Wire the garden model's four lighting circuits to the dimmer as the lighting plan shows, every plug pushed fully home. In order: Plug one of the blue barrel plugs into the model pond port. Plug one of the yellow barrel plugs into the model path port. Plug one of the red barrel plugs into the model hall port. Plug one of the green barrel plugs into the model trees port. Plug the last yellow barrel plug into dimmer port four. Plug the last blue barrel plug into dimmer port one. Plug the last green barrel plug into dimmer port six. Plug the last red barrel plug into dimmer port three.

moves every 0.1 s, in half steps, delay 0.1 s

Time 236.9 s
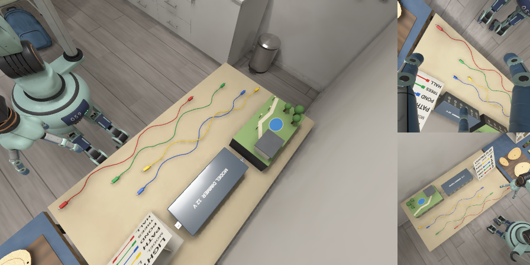C564 R393638300500600500552500585142t500418647i571541647m429541647e351550371

hold
B500501500
B501504499
B503508497
B504512496
B505515495
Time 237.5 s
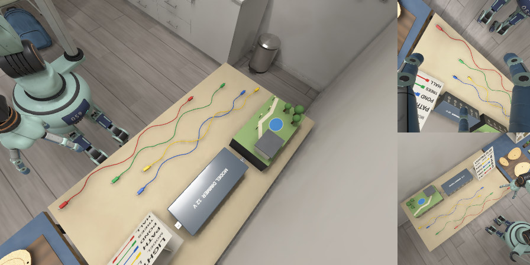C564 R394638300500600500553500585142t500418647i571541647m429541647e353550372

B506519494
B507522494
B509525493
B510527491
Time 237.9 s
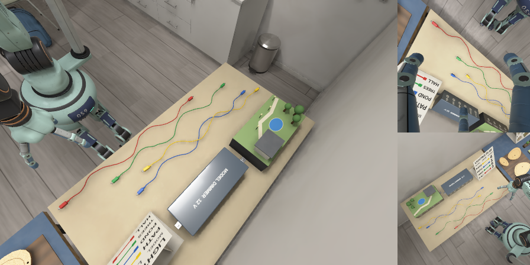C564 R399638305500600500554500584142t500418647i571541647m429541647e359550378

B510530490
B511533490
B512535489
B512536489
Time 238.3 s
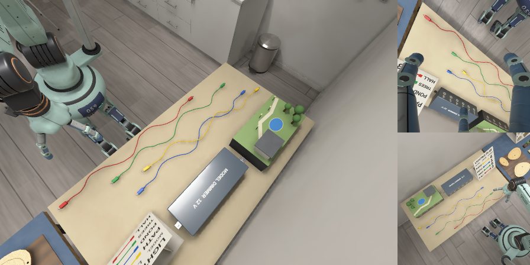C564 R407638312500600500556500583142t500418647i571541647m429541647e369550386

B512537489
B513538488
B513538488
B513539488
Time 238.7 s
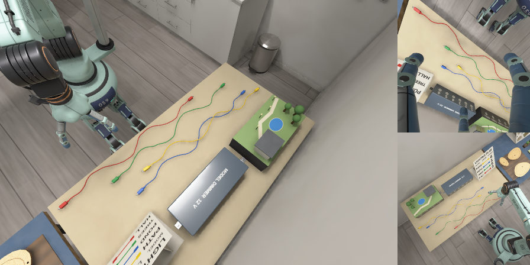C564 R417638321500600500559500581142t500418647i571541647m429541647e382550395

B513539488
B513538488
B513536488
B512535489
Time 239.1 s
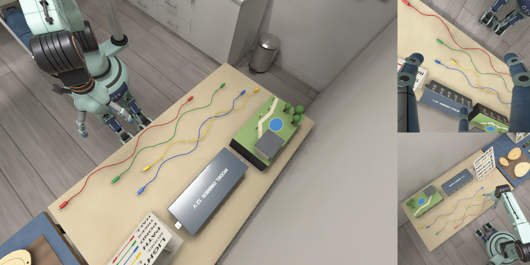C564 R429638329500600500562500578142t500418647i571541647m429541647e396550405

B511533490
B510530491
B510528491
B509525492
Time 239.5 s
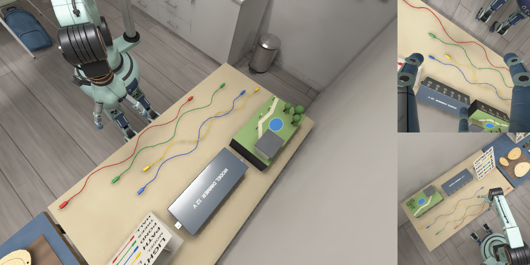C564 R439638336500600500565500576142t500418647i571541647m429541647e408550413

B508523493
B506519494
B505516495
B504512496
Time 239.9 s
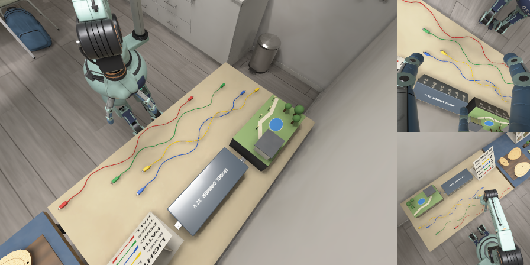C564 R446638340500600500566500575142t500418647i571541647m429541647e417550418

B503508497
B502505499
hold
hold
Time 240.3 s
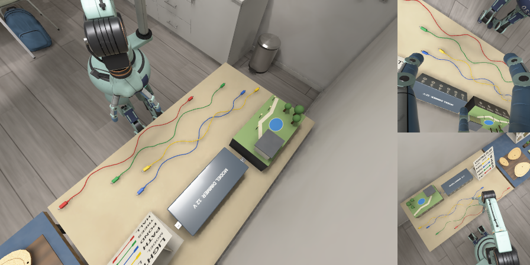C564 R449638342500600500567500574142t500418647i571541647m429541647e421550420

hold
hold
hold
R528512514485502493500t500504500i496498500m504498500
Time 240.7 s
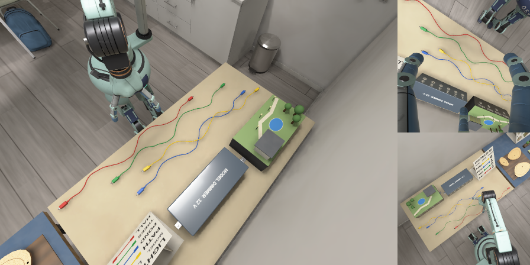C564 R449638342500600500567500574142t500418647i571541647m429541647e421550420

R555524528473504484500t500512500i490494500m510494500
R566526538470506479500t500512500i490494500m510494500
R568528539470510477500t500509499i491495499m509495499
R568532537475512474500t500506500i491495500m509495500
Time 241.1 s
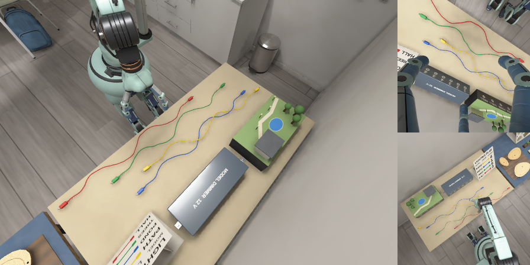C564 R458642346508598485569505572126t500429647i562535647m438535647e418548428

R568532539480514469500t500505500i490495500m510495500
R568532539484516468500t500506500i490494500m510494500
R566534538488518467500t500507500i490494500m510494500
R562534535495520466500t500508500i490494500m510494500
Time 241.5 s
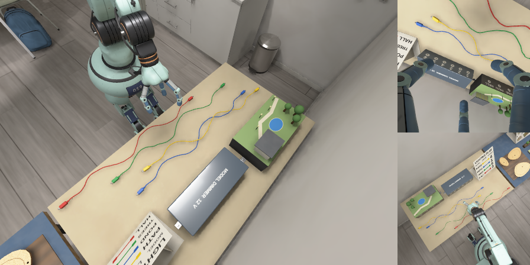C564 R474649354525591467577502564104t500437647i550529647m450529647e415547435

R560532535499520467500t500508500i490494500m510494500
R558532535503522468500t500508500i490494500m510494500
R558532535507522469500t500508500i490494500m510494500
R556532534509522467500t500508500i489494500m511494500
